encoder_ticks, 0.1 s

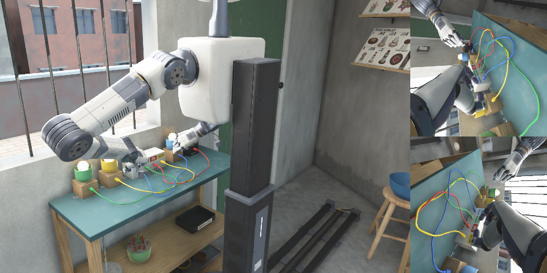R joints 25 55 -84 125 -15 -32 2, 365 -97 134, 68 0 -73, 0 100 0, 14, tips 17 26 107, 17 67 108, 6 44 74, -10 40 66, -22 40 59. L joints 12 66 -69 124 -12 -19 -2, 363 171 134, 68 0 -73, 0 100 0, 14, tips 17 -27 107, 17 -67 108, 6 -44 74, -10 -40 66, -21 -39 60. Torso joints 841. Base. Camera -659 855 711, 63 -70 -34, -74 -67 1
2333,2674,1097,3466,1881,1678,2071,14,17,26,107,17,67,108,6,44,74,-10,40,66,-22,40,59,2187,2801,1264,3462,1913,1834,2025,14,17,-27,107,17,-67,108,6,-44,74,-10,-40,66,-21,-39,60,841,0,0,2048

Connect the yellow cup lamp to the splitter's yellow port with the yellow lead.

done
